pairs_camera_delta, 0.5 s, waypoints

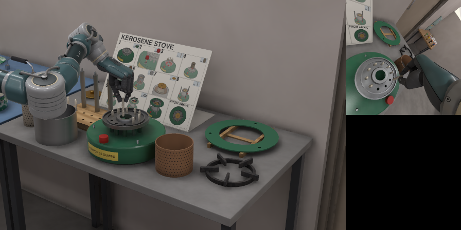R -156 -53 1711, 4 95 32, 99 0 -12, 0, tips 15 37 124, 16 55 126, 6 44 67, -10 41 60, -21 40 54. Base. Camera 840, 1 -91 -40

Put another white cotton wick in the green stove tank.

position x=+3 y=+22 z=+5 rotation rx=-0.1 ry=+0.3 rz=+0.0 grip=+1 thumb thumb_x=+0 thumb_y=+6 thumb_z=-1 index index_x=+1 index_y=-6 index_z=-2 middle middle_x=+0 middle_y=+0 middle_z=+0 ring ring_x=+0 ring_y=+0 ring_z=+0 little little_x=+1 little_y=+0 little_z=+0 | base forward=+0 left=+0 turn_left=+0.0
